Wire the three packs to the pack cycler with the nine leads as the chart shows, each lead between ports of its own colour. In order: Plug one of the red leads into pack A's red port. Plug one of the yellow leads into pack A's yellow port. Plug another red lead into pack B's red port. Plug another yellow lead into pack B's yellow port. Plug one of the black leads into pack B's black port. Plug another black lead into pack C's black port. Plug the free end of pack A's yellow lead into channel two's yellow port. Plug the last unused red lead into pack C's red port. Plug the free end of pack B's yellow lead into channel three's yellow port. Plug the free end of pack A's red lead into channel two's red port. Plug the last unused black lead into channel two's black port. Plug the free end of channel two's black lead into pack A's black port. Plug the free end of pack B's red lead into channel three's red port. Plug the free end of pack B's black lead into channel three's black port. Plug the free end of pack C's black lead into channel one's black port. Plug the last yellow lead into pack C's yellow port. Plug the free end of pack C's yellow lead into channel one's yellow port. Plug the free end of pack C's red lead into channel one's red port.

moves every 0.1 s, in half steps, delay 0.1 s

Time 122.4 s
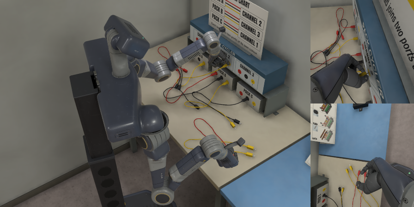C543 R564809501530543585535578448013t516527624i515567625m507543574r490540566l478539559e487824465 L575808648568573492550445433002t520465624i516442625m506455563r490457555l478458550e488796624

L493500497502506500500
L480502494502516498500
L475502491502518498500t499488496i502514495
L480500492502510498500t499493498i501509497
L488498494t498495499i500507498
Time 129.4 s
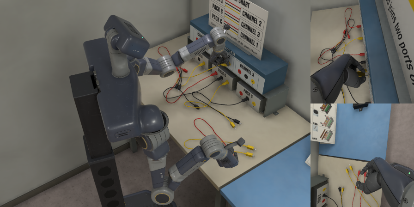C543 R564809501530543585535578448013t516527624i515567625m507543574r490540566l478539559e487824465 L575808649561579493562447442001t510465624i517444626m506455563r490457556l478458551e493790625

L477502491501516496500t507472488i505529486
L484498491500506498500t507476491i504525489
L490498494t506483495i503518493r500500499
Lt506484495i503517494
Lt505484495
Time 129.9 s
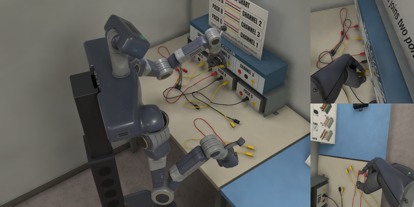C543 R564809501530543585535578448013t516527624i515567625m507543574r490540566l478539559e487824465 L572809648561578487555446436002t511466624i517443626m507455562r490457556l478458551e490794625

hold
hold
hold
hold
hold
hold
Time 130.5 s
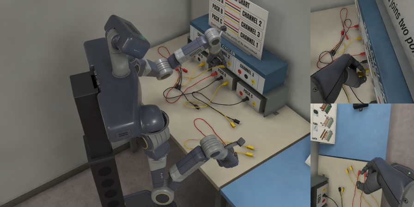C543 R564809501530543585535578448013t516527624i515567625m507543574r490540566l478539559e487824465 L572809648561578488555446436002t512466624i518443626m506455562r490457555l478458550e490794625

hold
hold
hold
hold
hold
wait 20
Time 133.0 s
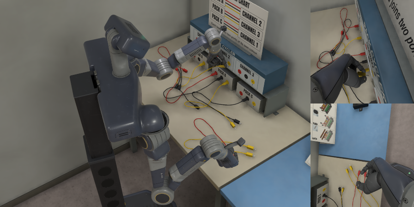C543 R564809501530543585535578448013t516527624i515567625m507543574r490540566l478539559e487824465 L572809648561578488555446436002t512466624i518443626m506455562r490457555l478458550e490794625

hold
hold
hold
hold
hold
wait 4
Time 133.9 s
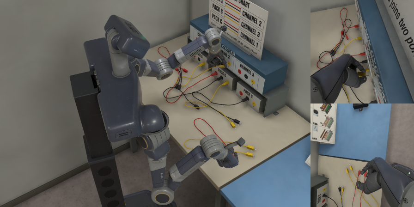C543 R564809501530543585535578448013t516527624i515567625m507543574r490540566l478539559e487824465 L572809648561578488555446436002t512466624i518443626m506455562r490457555l478458550e490794625

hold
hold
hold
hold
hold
